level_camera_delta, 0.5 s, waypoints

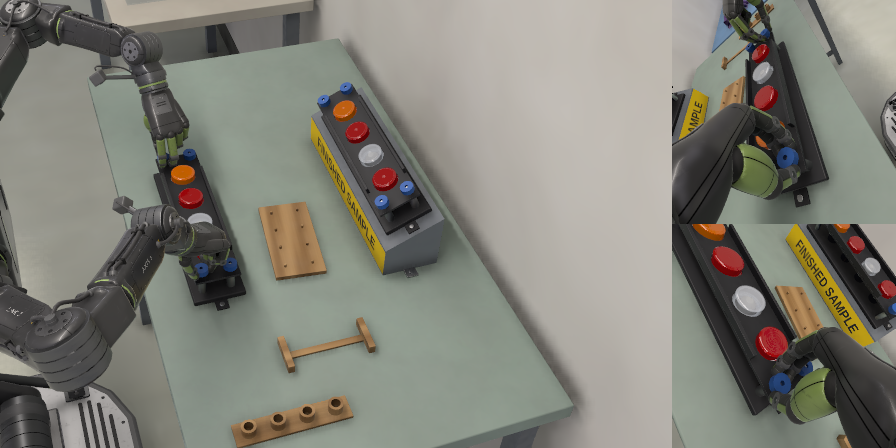R -190 1189 1094, -1 100 0, 60 1 80, 16, tips 14 31 124, 25 61 125, 6 62 126, -10 43 56, -22 42 51. L -301 1190 1408, 1 100 0, -49 1 87, 16, tips 17 -33 124, 25 -64 125, 6 -63 125, -10 -43 56, -22 -42 51. Base. Camera 1261, 3 70 72, 100 -5 0

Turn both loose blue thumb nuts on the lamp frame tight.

R500498500500605499485t504528488i497486495m499484493r500500500l500500500 L499500500501596500485t499476490i497515495m500510495r500500500l501501501 B500500500
